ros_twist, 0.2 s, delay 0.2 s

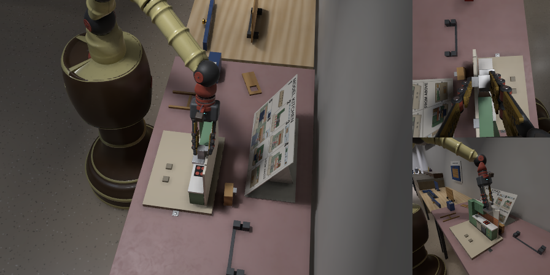R 450 -613 264, -7 -34 -94, -98 19 0, 36. Base. Camera 474 -1525 1511, -1 61 -79, 100 -2 -2

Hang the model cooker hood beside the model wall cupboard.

twist: {linear: {x: 0.013, y: 0.011, z: -0.019}, angular: {x: 0.00, y: 0.00, z: 0.00}}
gripper: {position: 0.028}
cmd_vel: {linear: {x: 0.000, y: 0.000}, angular: {z: 0.00}}
